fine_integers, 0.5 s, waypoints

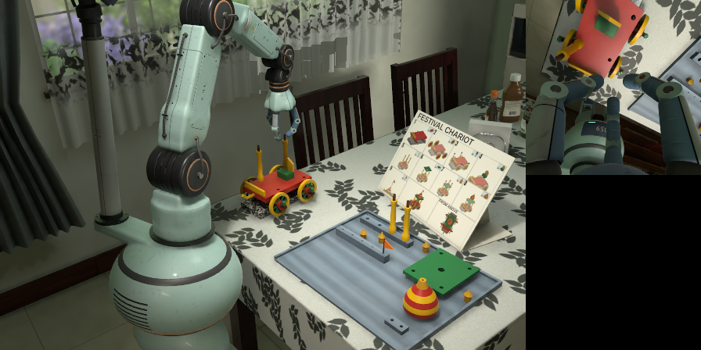R 447 15 268, 2 2 -100, -28 -96 -2, 28, tips 0 -22 146, 19 11 146, -19 11 147. Base. Camera -853 -871 961, 71 53 -47, 57 -82 -6
44733,1451,26761,-30892,4392,-285,2816,0,-2209,14639,1914,1119,14649,-1907,1094,14662,0,0,0

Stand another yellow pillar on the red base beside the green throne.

44796,-16666,26413,-30947,4750,-33,2824,0,-2192,14634,1925,1124,14645,-1919,1093,14658,-2,2,0
